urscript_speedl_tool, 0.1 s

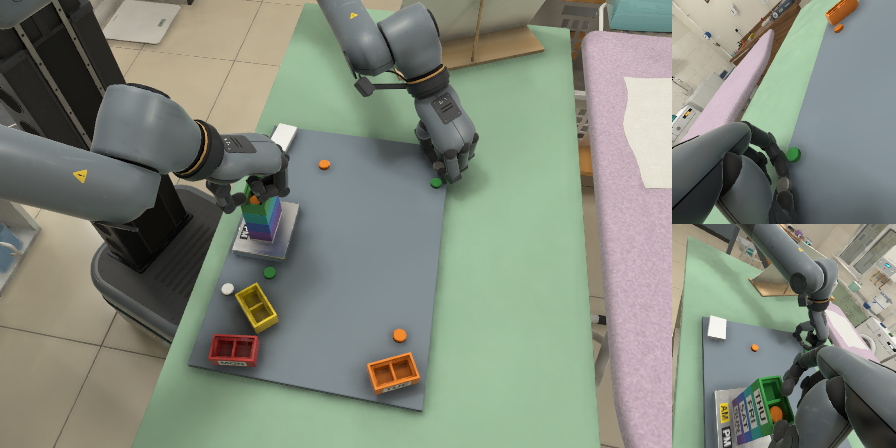R -120 553 415, 0 100 -4, 83 2 55, 15, tips 17 24 107, 26 68 109, 6 44 74, -13 40 65. L 155 664 551, 8 100 5, -56 0 83, 5, tips 17 -30 108, 25 -61 109, 6 -44 75, -13 -40 66. Base. Camera 674, -2 83 55, 100 2 0

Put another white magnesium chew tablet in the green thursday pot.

speedl(in_tool([0.000, 0.000, 0.000, 0.00, 0.00, 0.00]), a=5) # right
rq_move(214) # right
set_thumb([0.000, 0.000, 0.000]) # right
set_index([0.000, 0.000, 0.000]) # right
set_middle([0.000, 0.000, 0.000]) # right
set_ring([0.000, 0.000, 0.000]) # right
speedl(in_tool([0.000, 0.000, 0.000, 0.00, 0.00, 0.00]), a=5) # left
rq_move(245) # left
set_thumb([0.000, -0.013, 0.000]) # left
set_index([0.000, 0.000, 0.000]) # left
set_middle([0.000, 0.000, -0.010]) # left
set_ring([0.001, 0.000, -0.016]) # left
set_base([0.000, 0.000, 0.00])
